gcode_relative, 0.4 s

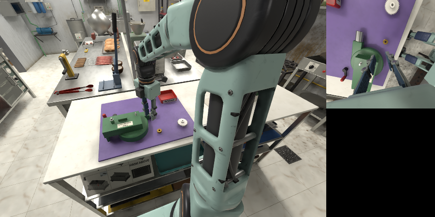R 453 26 151, 1 0 -100, -87 -50 0, 36. Base. Camera -1 109 589, 71 -24 -66, -31 -95 0

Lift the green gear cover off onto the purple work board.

G91 G1 X30.2 Y79.6 Z3.4 A0.2 B-0.1 C-15.8 S35.7
